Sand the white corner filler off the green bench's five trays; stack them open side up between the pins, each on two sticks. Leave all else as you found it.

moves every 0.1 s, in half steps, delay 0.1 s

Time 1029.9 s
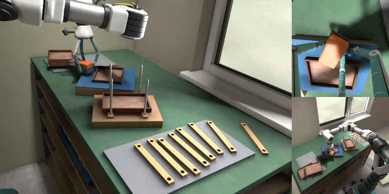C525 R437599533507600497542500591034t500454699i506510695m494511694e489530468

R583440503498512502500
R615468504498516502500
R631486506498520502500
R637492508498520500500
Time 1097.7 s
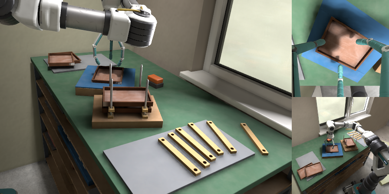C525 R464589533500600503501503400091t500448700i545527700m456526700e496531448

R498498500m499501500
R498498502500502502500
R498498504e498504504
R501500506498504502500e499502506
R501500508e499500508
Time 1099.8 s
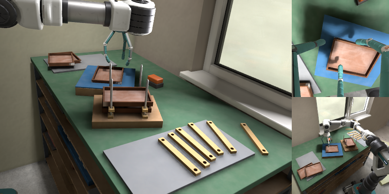C525 R476591543500600500476500403092t500448700i545526700m455526700e494524456

R554494501500522496500e504486498
R558494497500524496500e503486494
R560496493502524496500e503486492
R561498490502524498500
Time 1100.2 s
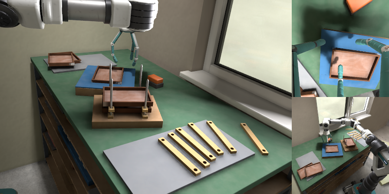C525 R486590544501600500464500407092t500448700i545526700m455526700e495521455

R563500488502524498500
R561500484500526500500
R559502483500524500500
R559504481500524500500e503494490
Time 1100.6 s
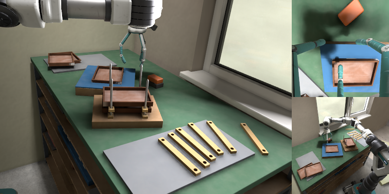C525 R496591543502600500451501413092t500448700i545526700m455526700e495518453

R556504479502522500500
R552506479502522500500
R548506478500522500500
R544508478500520500500
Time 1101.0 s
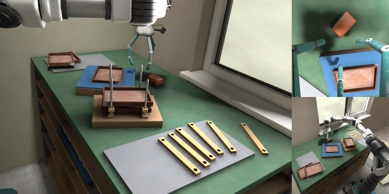C525 R506592540501600500440501420092t500448700i545526700m455526700e496515450

R540510478500518500500e503504494
R536508479500516500500
R532508479500514500500
R526508482500514500500
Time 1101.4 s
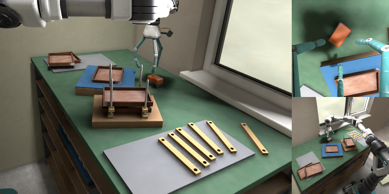C525 R513594537501600500431500427092t500448700i545526700m455526700e496514448

R523508484500512502500
R517506486500510502500e502512500
R513504489
R509502491500506500500
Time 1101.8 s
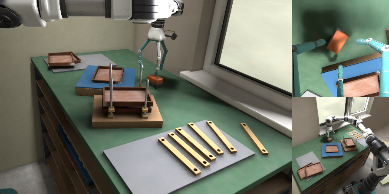C525 R517596534500600500426500432092t500448700i545526700m455526700e496514447

R505500493e502514504
Re500520502
Re500516502
Re500516504
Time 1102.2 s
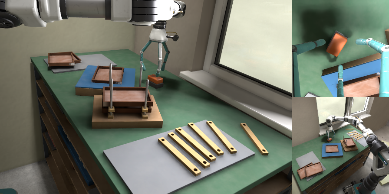C525 R519596533500600500425500434092t500448700i545526700m455526700e497515446

R498498498
Re500512504
Re500514504
hold
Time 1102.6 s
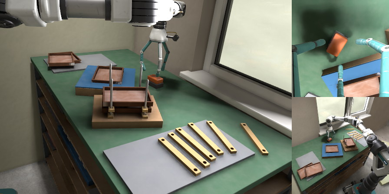C525 R519596533500600500425500434092t500448700i545526700m455526700e497516446

hold
R496510500502500500500
R494526503
R494548503
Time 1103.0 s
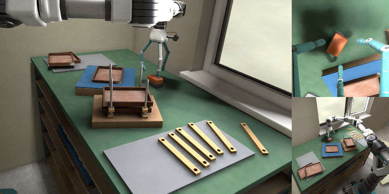C525 R519597533500600500425500434092t500448700i545526700m455526700e497516446

R496564500
R498568498
R498560498
R498548496
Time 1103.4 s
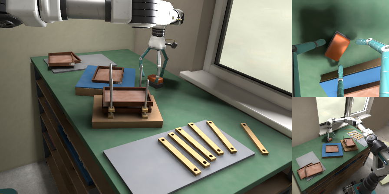C525 R519606534500600500425500434092t500448700i545526700m455526700e496518447

R498534498
R498520496
R498508498
hold
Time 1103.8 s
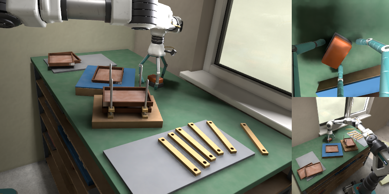C525 R519614534500600500425500434092t500448700i545526700m455526700e496519449

hold
Rt500503500i498499500m502498500
Rt500508500i493496500m507496500
Rt500512500i490494500m510494500
Rt500512500i490494500m510494500
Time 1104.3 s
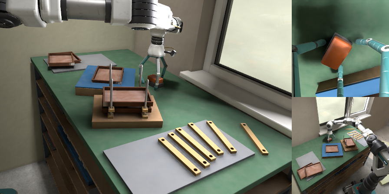C525 R519614534500600500425500434086t500452700i544525700m458524700e496519449

Rt500512500i489494500m510494500
Rt500499500i489494500m505497500
Ri489493500m498500500
Ri490492499
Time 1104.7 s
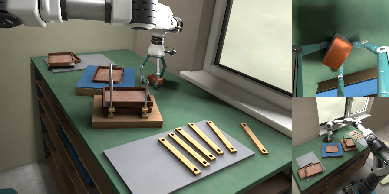C525 R519614534500600500425500434064t500460700i532520700m468520700e496519449

Rt500511498i496496498m509494498
Rt500525494i485489494m526485493
Rt500536491i473481489m537478488
Rt500537490i470476487m528476489
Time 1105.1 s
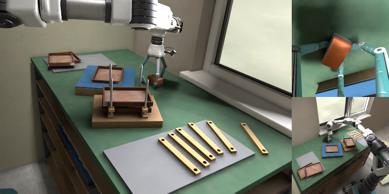C525 R519614534500600500425500434054t500460699i524518699m475519698e496519449

Rt500537490i479474490m513475493
Rt500533491i490473492m503474495
Ri495472493m503473495
Ri483479490m518479490
